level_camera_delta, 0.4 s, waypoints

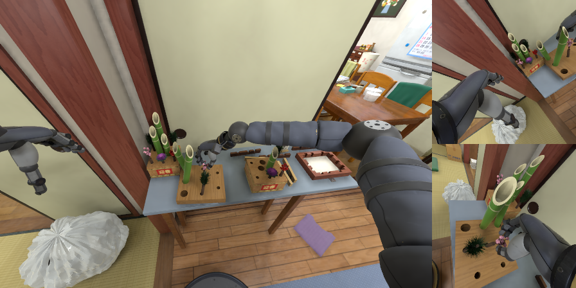R -41 473 395, -14 98 -15, -82 -3 57, 25, tips 15 27 124, 24 66 125, 6 68 125, -10 40 61, -22 40 55. L -360 269 216, 0 100 0, 5 0 -100, 96, tips 15 12 123, 21 -106 124, 4 -106 125, -13 -107 122, -28 -104 102. Camera 601, 1 67 74, 100 -1 0

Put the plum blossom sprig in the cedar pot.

R505467504500500500485t501505499i500497499m500497499r500501498l500501498 L500500500
